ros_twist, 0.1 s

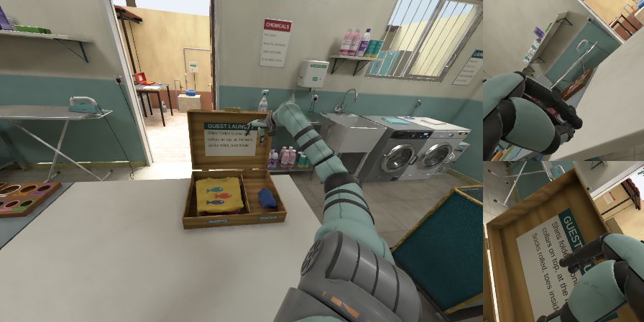R 479 -613 1140, 27 -14 -95, 96 3 27, 70, tips 13 -2 105, 17 79 107, 3 81 105. L 384 248 914, 56 -10 -82, -81 15 -57, 0, tips 11 -41 100, 21 -40 103, 2 -39 105. Base. Head -49 29. Camera 100 -70 1427, 53 -66 -53, -75 -66 7

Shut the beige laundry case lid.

right_twist: {linear: {x: 0.138, y: -0.009, z: 0.131}, angular: {x: 0.02, y: -0.39, z: -0.58}}
right_gripper: {position: 0.070}
right_thumb: {thumb_x: 0.000, thumb_y: 0.000, thumb_z: 0.000}
right_index: {index_x: 0.000, index_y: 0.000, index_z: 0.000}
right_middle: {middle_x: 0.000, middle_y: 0.000, middle_z: 0.000}
left_twist: {linear: {x: 0.000, y: 0.000, z: 0.000}, angular: {x: 0.00, y: 0.00, z: 0.00}}
left_gripper: {position: 0.000}
left_thumb: {thumb_x: 0.000, thumb_y: 0.000, thumb_z: 0.000}
left_index: {index_x: 0.000, index_y: 0.000, index_z: 0.000}
left_middle: {middle_x: 0.000, middle_y: 0.000, middle_z: 0.000}
cmd_vel: {linear: {x: 0.000, y: 0.000}, angular: {z: 0.00}}
head: {pan: 0.00, tilt: 0.00}
